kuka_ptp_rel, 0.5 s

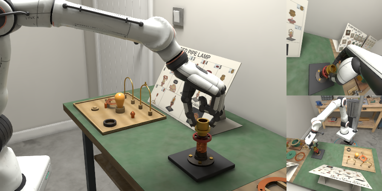R joints 0 9 95 -21 46 4, 700 -1 153, 0 0 -100, 98 -18 0, 20, tips 20 38 177, 21 95 178, 9 63 99, -14 59 89, -30 58 80. Torso joints 364. Camera 477 -853 554, 5 94 -35, 100 -6 -1

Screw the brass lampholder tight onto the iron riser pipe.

GRIP(6.9)
SET_thumb({thumb_x -23.0, thumb_y 12.1, thumb_z 0.6})
SET_index({index_x 23.0, index_y -10.7, index_z 0.2})
